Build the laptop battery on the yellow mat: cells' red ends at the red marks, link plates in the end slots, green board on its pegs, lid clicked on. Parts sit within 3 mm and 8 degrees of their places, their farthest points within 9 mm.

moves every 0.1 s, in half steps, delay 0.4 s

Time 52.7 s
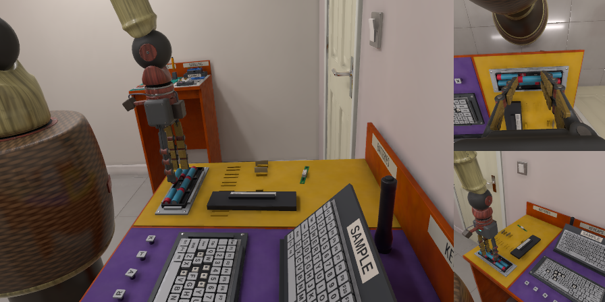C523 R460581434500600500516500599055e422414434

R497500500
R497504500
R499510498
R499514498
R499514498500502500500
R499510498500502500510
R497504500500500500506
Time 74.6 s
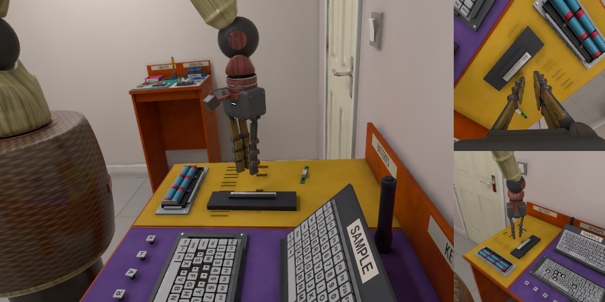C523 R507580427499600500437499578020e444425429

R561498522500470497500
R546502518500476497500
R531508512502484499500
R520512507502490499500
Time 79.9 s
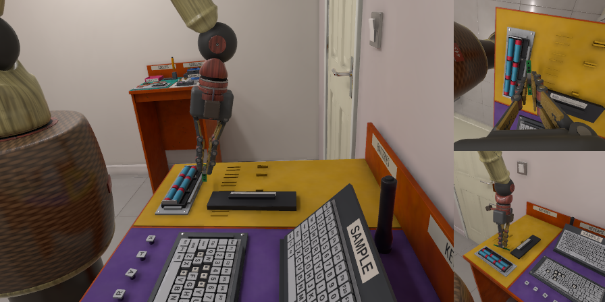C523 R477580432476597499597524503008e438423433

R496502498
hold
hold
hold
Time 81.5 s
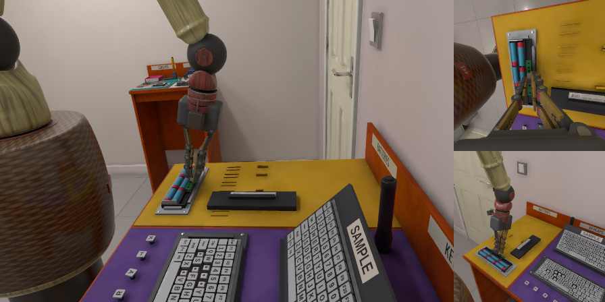C523 R470584432475597504595526484008e438424431

hold
R498498501
hold
hold
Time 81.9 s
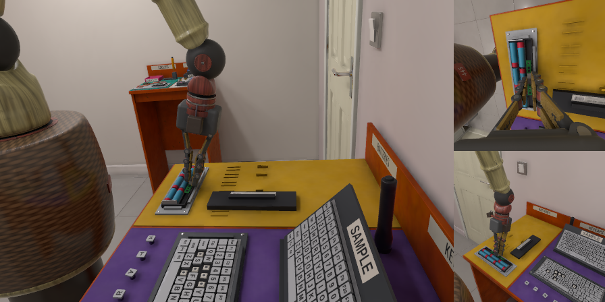C523 R470586432474597504595526484008e440426431

hold
hold
R497496500500500500510
R497496500500500500506
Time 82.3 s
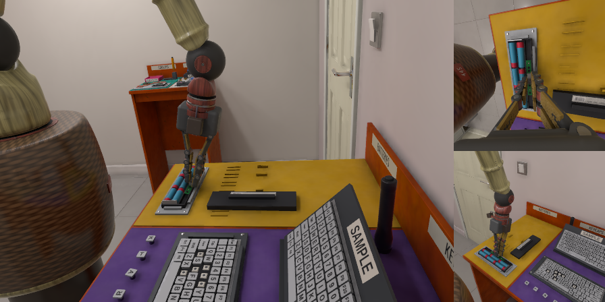C523 R470587432475597504595526484008e440426431

hold
hold
hold
hold
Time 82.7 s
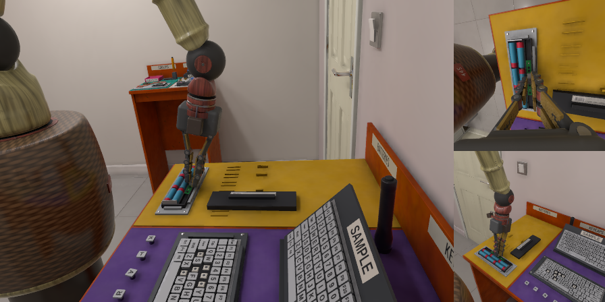C523 R470587432474597504595526484008e440426431

hold
hold
R499490498
R500480497500496500514
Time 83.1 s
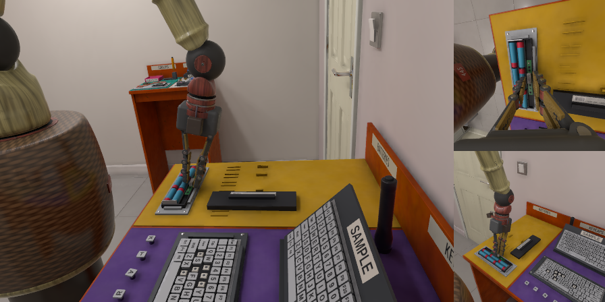C523 R470587432474597504595526484015e440426431

R511468492499482496500
R527462483500464493500
R545470470500438490500
R562484459501418487500
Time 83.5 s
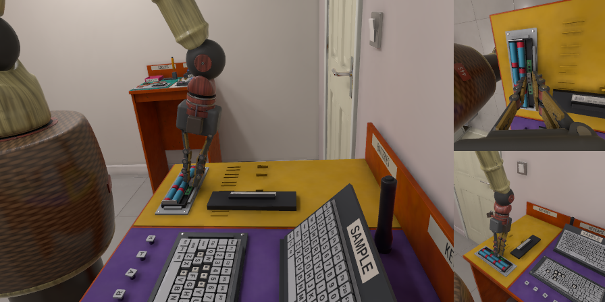C523 R470586432474597504595526484014e440426431

R571492455504408485500
R570496453507406485500
R567498453508408487500
R564498458509412488500
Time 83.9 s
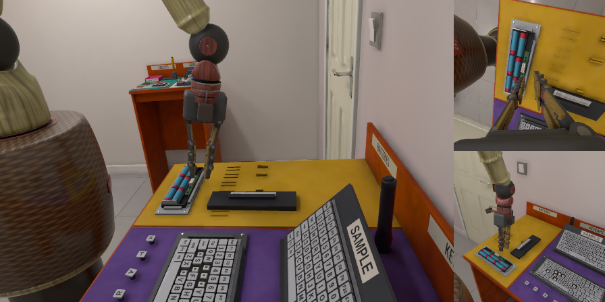C523 R477580427481598497596520519025e437422431

R557498463508424491500
R546502468508436494500
R533510478506452495500
R522512486505468496500
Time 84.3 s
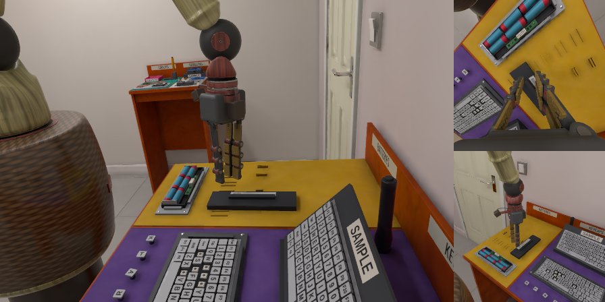C523 R493580417494600494563508578028e438423428

R511508495502482499500
R503504498500492500500
hold
hold
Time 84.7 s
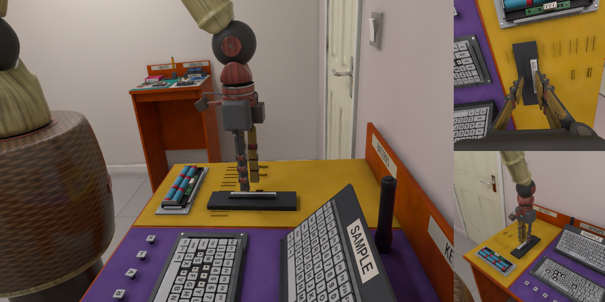C523 R503581411499600500524500597028e442426422

hold
hold
hold
R497496502
hold
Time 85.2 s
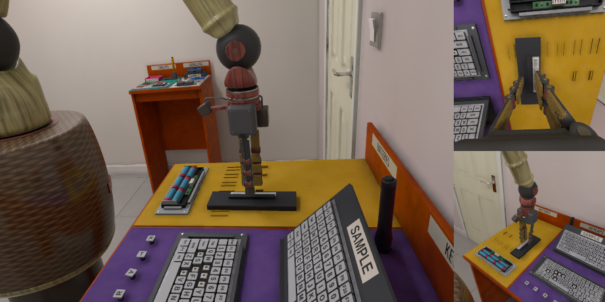C523 R504583411499600500519500598028e444427421

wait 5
R497504502
R497512502
R497520502
R498524501500500500472
R498518501
R498506501
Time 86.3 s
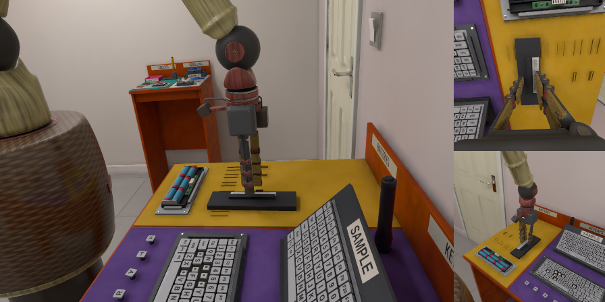C523 R504584411500600500519500598028e444428421

Re510498500
R496498501
hold
hold
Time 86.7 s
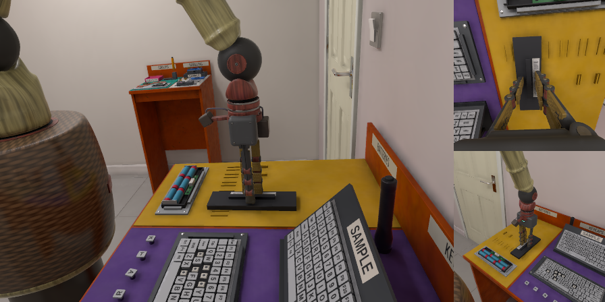C523 R504588411499600500519500598028e447431421

hold
hold
R498488501
R498478501
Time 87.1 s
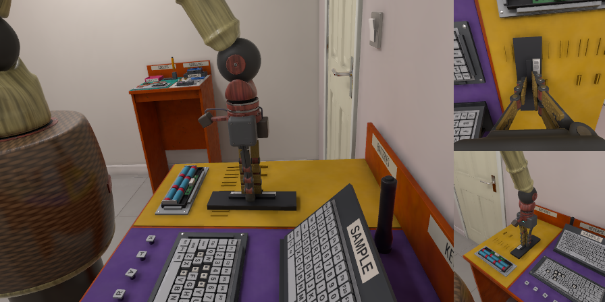C523 R504589411499600500519500598012e447431421

R494460502499496498500
R488448507500486500500
R470452520500464500500
R449468532500438500500
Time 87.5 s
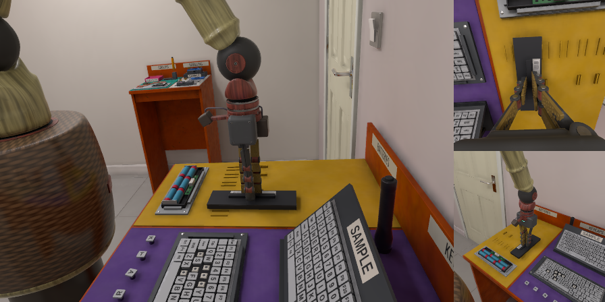C523 R504587411500600500519500598011e447430421

R432484543500416500500
R423494547498404501500
R423498547498402501500
R427498546501404502500
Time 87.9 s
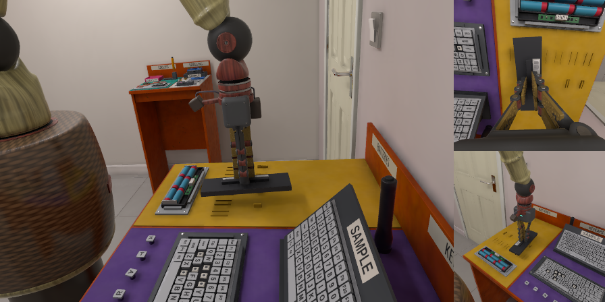C523 R499579414500600500499500600011e441424422

R432498540501414502500
R440498534500424500500
R451500528500438500500
R462502523501452502500
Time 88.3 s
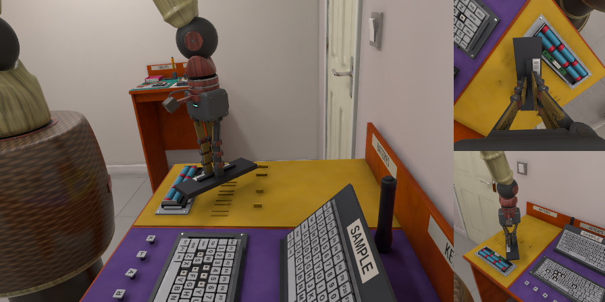C523 R484578424501600500434501575011e432418428

R473508515501466502500
R482514509500478500500
R491512504500488500500
R494506502
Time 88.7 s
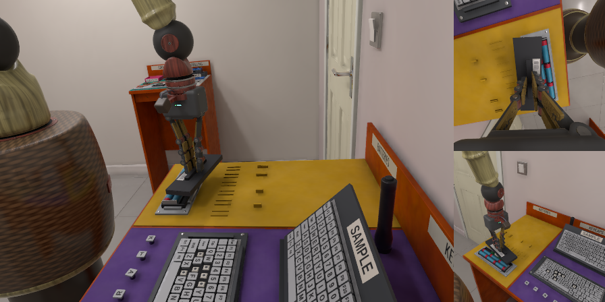C523 R472578431501600500405501531011e426414432

hold
hold
hold
hold
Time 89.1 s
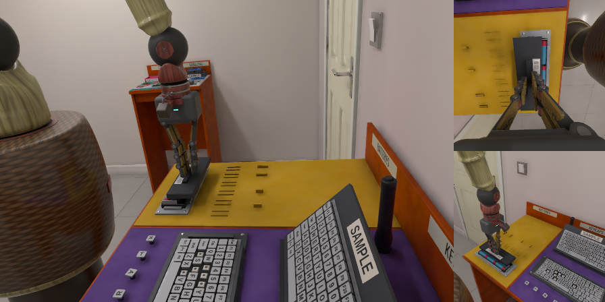C523 R469581433500600500401500516011e426415433

hold
R500498497
hold
hold
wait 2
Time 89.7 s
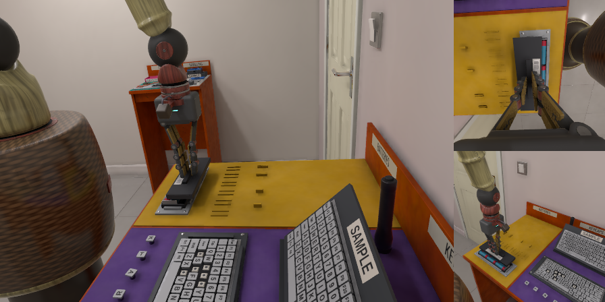C523 R468581433500600500401500516011e426416433

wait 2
R493496500
R488496501
R481500501
R475502503
R478504501
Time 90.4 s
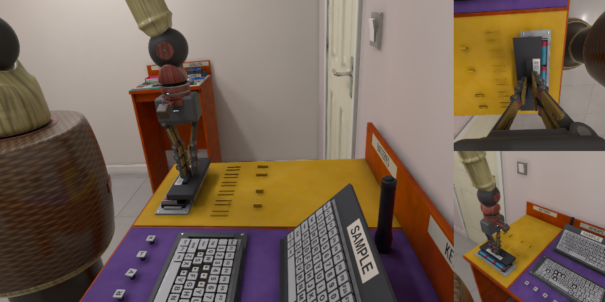C523 R469581433500600500401500516011e427416433

R487506499
R494508499
R497508500
R500506500
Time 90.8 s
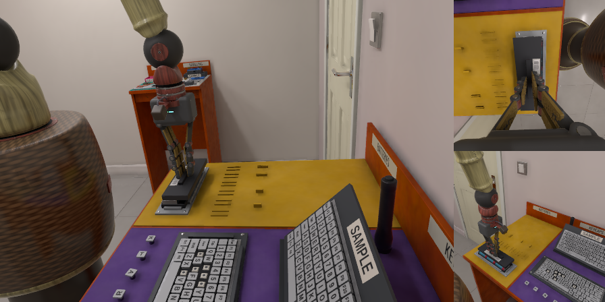C523 R465582433500600500401500516011e425415433

R500506500
R497506500
R497508500
R497510500
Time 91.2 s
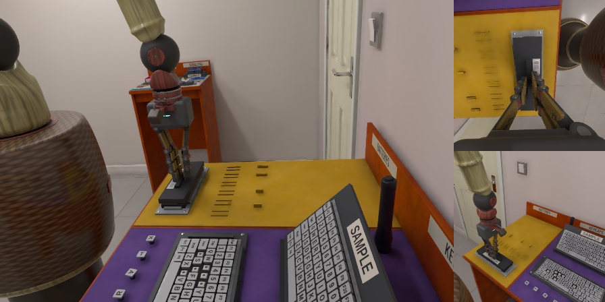C523 R463584433500600500401500516011e426416433

R497512500
hold
hold
R497506500
